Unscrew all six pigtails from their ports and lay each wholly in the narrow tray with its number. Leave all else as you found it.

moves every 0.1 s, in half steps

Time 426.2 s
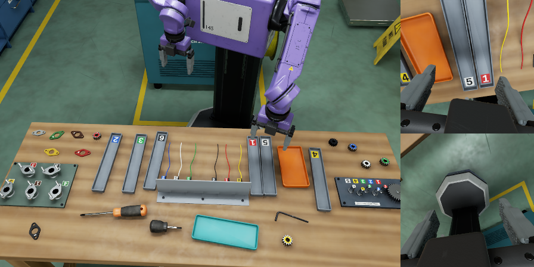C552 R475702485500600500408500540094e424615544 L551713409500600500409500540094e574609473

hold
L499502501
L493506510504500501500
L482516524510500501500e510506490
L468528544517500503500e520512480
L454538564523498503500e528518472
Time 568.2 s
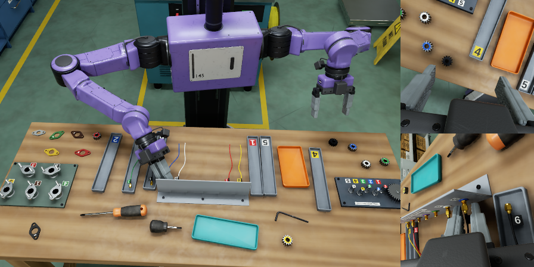C552 R470732383549558434426567504015e380692471 L601703429505593463401500488094e642689512

R500490500494500435500
R500496500497500463485
R499498501500498500500
R496502501500500534500
R494504500503500576500
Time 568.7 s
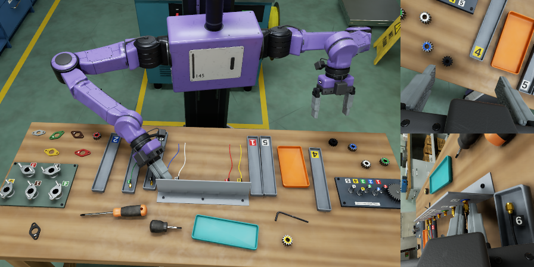C552 R470731383555551434433574502009e378694477 L601704429505593463401500488094e642689512

R492504500503500610500
R490504501505500637500
R489502500505498651500
R489500500506496661500
R490498499506496664500
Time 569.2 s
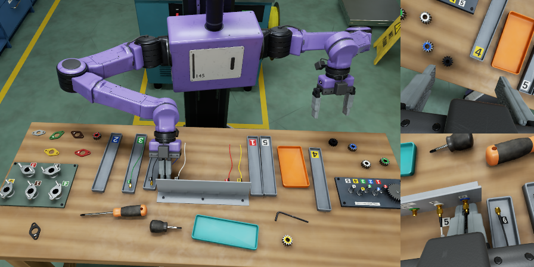C552 R468732383490577437400491505008e393682453 L602704429505593463401500487094e642689512

R490496499506494664500
R492494497506494658500e719416404
R493494496505494629500e688444438
R496494496503496590510e633470466
R500496494502496541507
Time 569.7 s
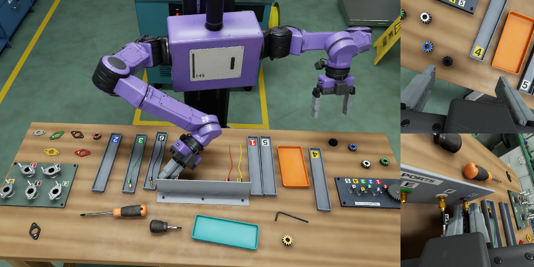C552 R466731384435545439441419503012e430666435 L601704429505593463401500488094e642689512

R504500496500496500500
R506504497498498451500
R508504497498498408500e360542536
R511502497495500371500e312568564
R510500499494500350500e290592598
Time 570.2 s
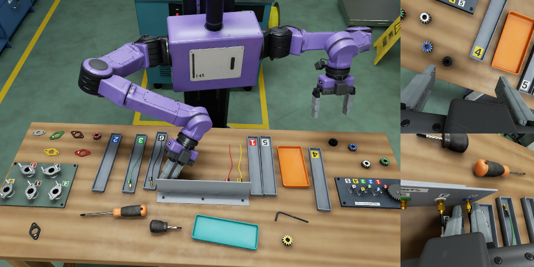C552 R468732383458567438414449503015e417670438 L601704429504593463401500488094e642689512

R507498499492500337500e293606635
R508494497491500333500
R508490497489500335500
R510486499489500337500
R507484499490500360500
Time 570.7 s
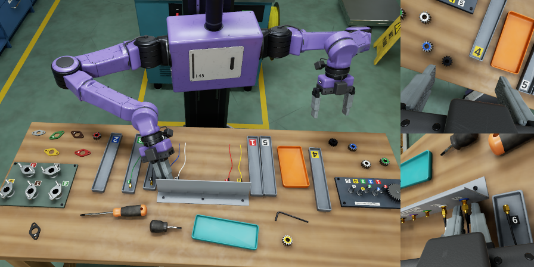C552 R470732383537567435414551504015e384689465 L601704429505593463401500488094e642689512

R503486500491500390500
R501488501493500428500
R501494501497498458485
R500496500499498493500
R497502500500500525500
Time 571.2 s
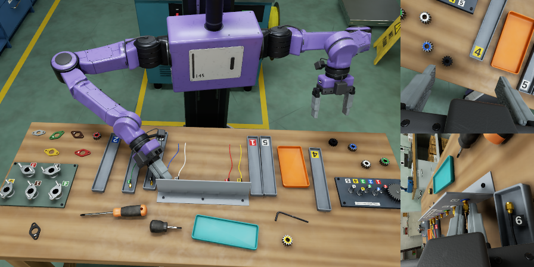C552 R470731383559547434439579502009e378694477 L601704429505593463401500488094e642689512

R494504500502500566500
R492504500505500603500
R490504501505500632500e567442372
R489502500505498648500e601424347
R489500500505498657500e638412338 L499500499
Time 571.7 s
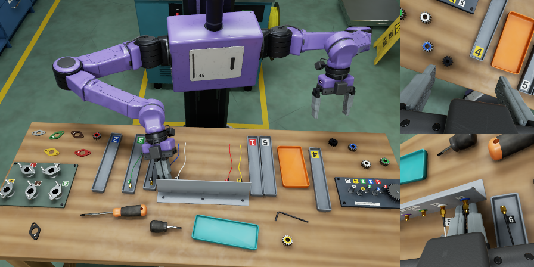C552 R469732383511576436402518505008e386687461 L602704429505593463401500487094e642689512

R490498499505496660500e672404347
R490496499505494660500e692408369
R492496497505494654500e706418397
R493494496505494629500e681440431
R496494496503496590500e633464460
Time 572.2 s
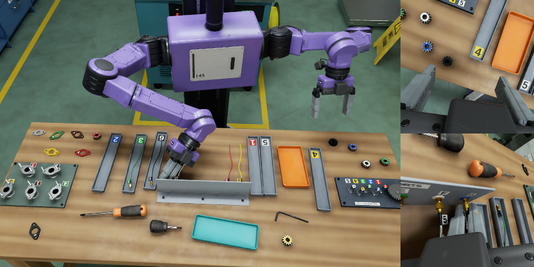C552 R467731384441552438431427504008e421669436 L601704429505593463401500488094e642689512

R499496496502496552500
hold
R501500496 L500500500
hold
hold
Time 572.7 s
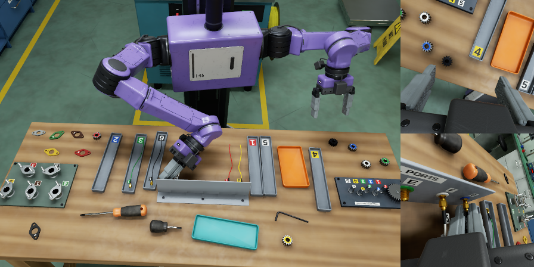C552 R466731384434543438444417502008e431667434 L601704429505593463401500488094e642689512

hold
R504500496500498489510
R504500496500498469507
R506504497500500432500e397534524
R508502497495500397500
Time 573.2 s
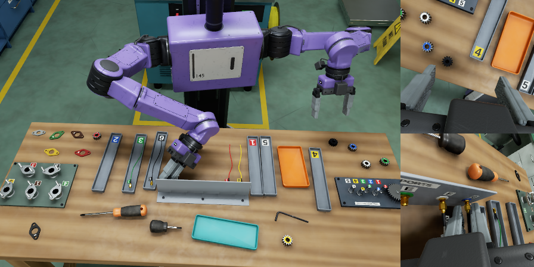C552 R467731383444555438429430502015e425668435 L602704429505593463401500488094e642689512

R506502500495502368500 L497498500
R506500500494500350500e301594615 L497498500
R508496500492500340500
R510494499491500339500
R511490497489500340500
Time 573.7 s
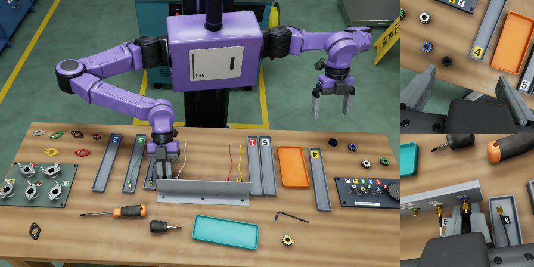C552 R469733383513576437402520505015e391684455 L601704429505593463401500488094e642689512

R510488499491500347500
R507486499491500373500
R503486500491500404500
R500490500493500439500
R500496500497498469485
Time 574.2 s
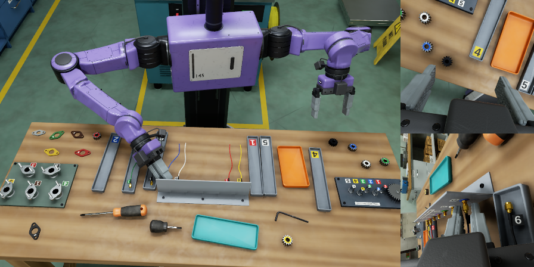C552 R470731383558547433439579502015e378694477 L601704429505593463401500488094e642689512

R499498501499498504500
R497502500502498538500
R496504501503500582500
R493504501505500617500
R490504501505500643500
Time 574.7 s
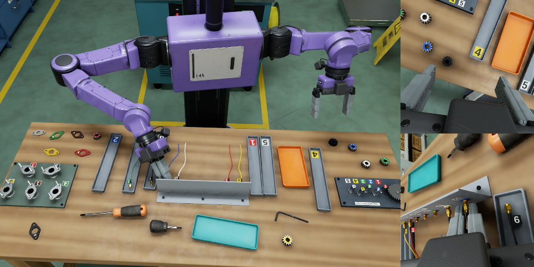C552 R470731383535567435413549504008e381692470 L601704429505593463401500488094e642689512

R489502500505498657500
R489500500506496664500
R490498499506496667500
R490496499505496663500
R490494496505496654500e720418411
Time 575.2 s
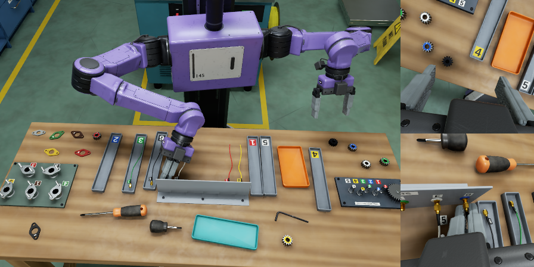C552 R467731384455565438416446504008e410672441 L601704429505593463401500488094e642689512

R493494496505494620500e678448446
R497496494505496581510e619474471
R500498494502496533507
R504500496500496492500
R506502497498498442500e408526519 L500500500
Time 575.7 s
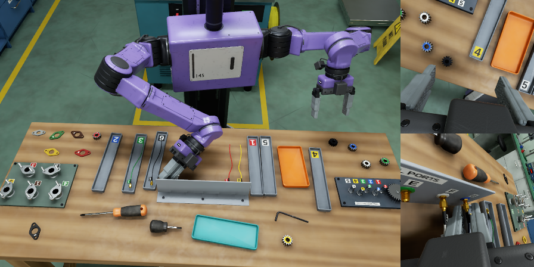C552 R467731384435544438442418502015e432665435 L601704429505593463401500488094e642689511

R508504497497498401500
R508502497495500366500e301574573
R510500499494500347500e288594606 L499498501
R510496499492500337500e294608639
R508492497491500333500e324610663
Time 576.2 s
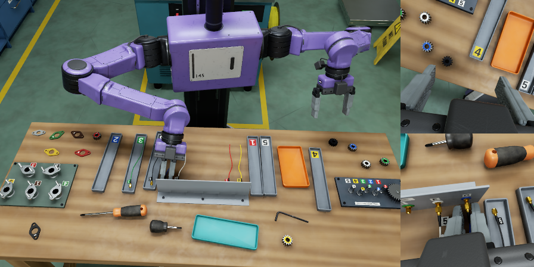C552 R469733383493578437400494504015e399678447 L601704429505593463401500488094e642689512

R508490497489500335500e358602675
R508486497489500340500 L500500500
R506484500490500366500
R503486500492500397500
R501490501494500435500
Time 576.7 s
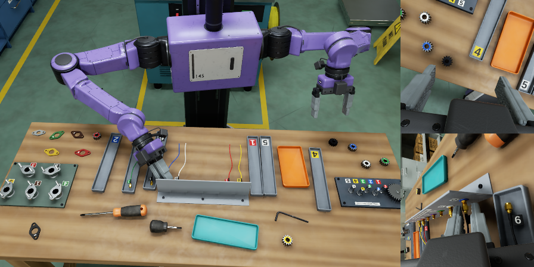C552 R470731383555552434433574503015e379693474 L601703429505593463401500488094e642689512

R501494501497500463485
R499498501499498501500
R496502501500498534500
R494504500503500576500
R492504500505500615500
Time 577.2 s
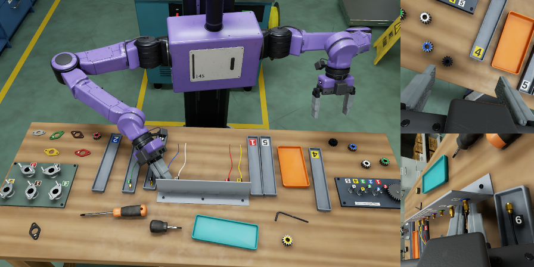C552 R470731383547559434424565503009e379693475 L601704429505593463401500488094e642689512

R490504499506500641500e580432357
R490502499505498657500e618416335
R489500497505496660500e649410338
R489498497505494657500e673408356
R490498496505494637500e668422390
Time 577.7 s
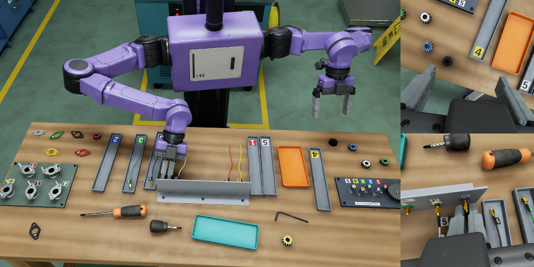C552 R468731384473573438405469505009e400678446 L602704429505593463401500488094e642689512

R493498496503494613500e650440423
R496498496502496578500e609464453
R496500496500496548511
R497500497502498524500
R499500496
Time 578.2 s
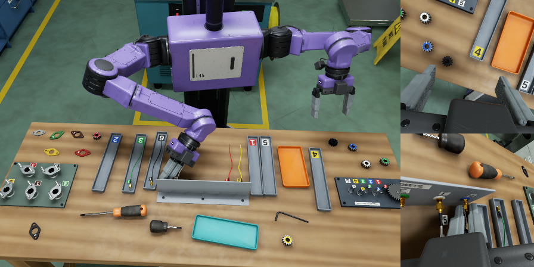C552 R467731384445555438428431503009e421669436 L601704429505593463401500488094e642689512

hold
L500500500
R501502499
hold
hold
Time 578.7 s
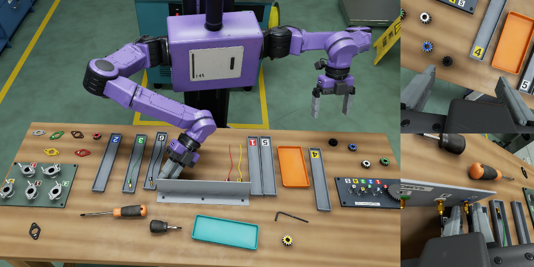C552 R467731383445555438428431502020e422669436 L601704429505593463401500488094e642689512

R500500503
R499500513 L499500499
R497500523
R499500527
R500500523
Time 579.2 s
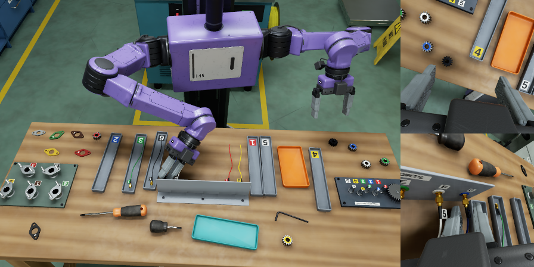C552 R467731386445555438428431502020e422668436 L601704429505593463401500488094e642689512

hold
R500500506500500500481
hold
R500500500
hold
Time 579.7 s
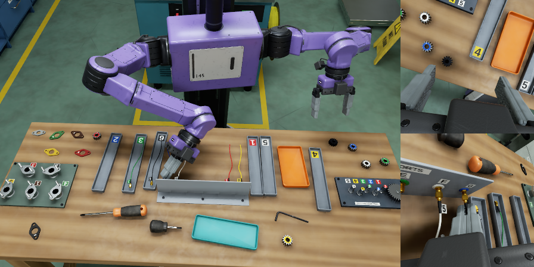C552 R467731387445555437428431502003e422667437 L601704429505593463401500488094e642689512

hold
R500500503
R501500507
hold
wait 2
R501500510501500504500
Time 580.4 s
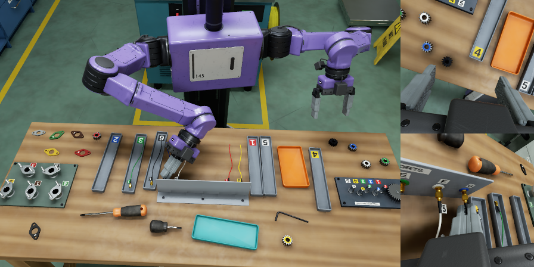C552 R467731387445555437428431502003e422667437 L601704429505593463401500488094e642689512

R501498510500500508500
R501498510501500513500
R501498510501500516500e524494493
hold
hold
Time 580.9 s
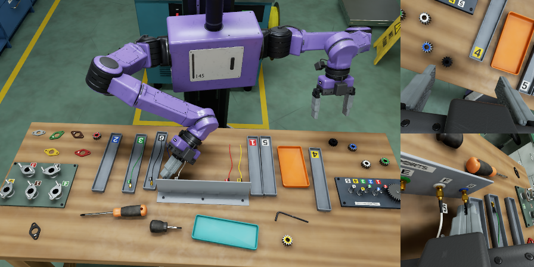C552 R467731387441550437434425502003e425666436 L601704429505593463401500488094e642689512

hold
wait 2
R501500504
R501500501501502501512
R500500500
hold
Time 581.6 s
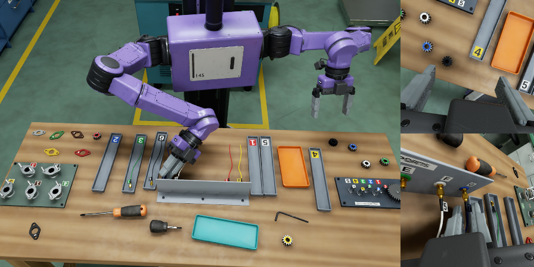C552 R467731388440550438434424502015e426666436 L601704429505593463401500488094e642689512

R499500496500500500500
hold
R500500500500500492500
R501500499500500480500
R503502492500500460500
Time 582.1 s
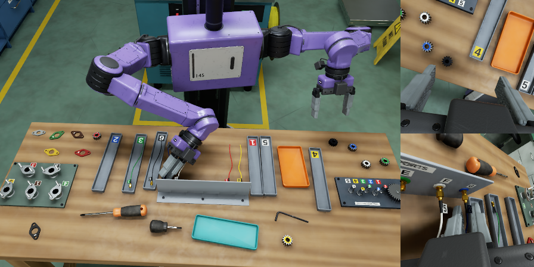C552 R467731387442552438432427503015e424667436 L601704429505593463401500488094e642689512

R504502484497500438500e401544529
R504502482497500410500e369564550
R506502480495500388500e346578576
R506500483495500377500e343584598
R506496489492500377500e356586614
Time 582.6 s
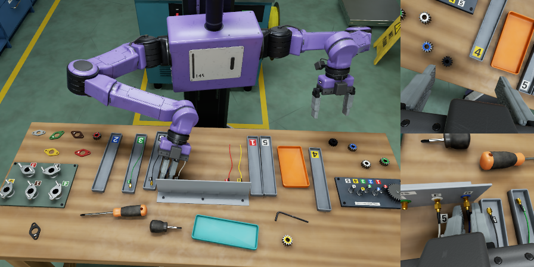C552 R468732384478575437403475504015e402677445 L601704429505593463401500488094e642689512

R506494494492498397500e390570605
R504494496493498422500
R504496499496498451500
R504498499497498475485
R500500500500500503500
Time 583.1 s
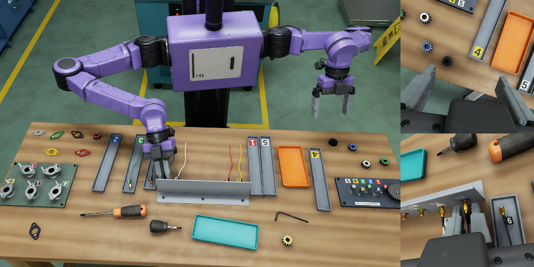C552 R469731383517574435403525503011e387687460 L601704429505593463401500488094e642689512

R497500500502500533500
R494500500503500571500
R493500499505500603500
R490500499505500623500e642426385
R492498497505498629500e658428395
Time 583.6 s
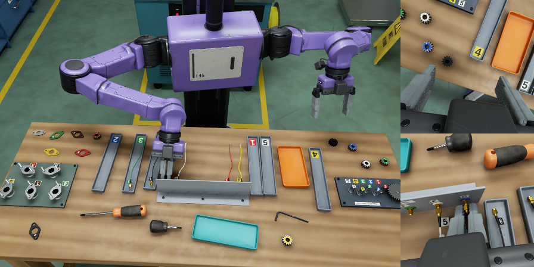C552 R468731383482575437402481505009e400678447 L601704429505593463401500487094e642689512

R493498496505496609500e641446423
R494498497505496583500e613462449
R496500496502496552500
R497500497502498530512
hold
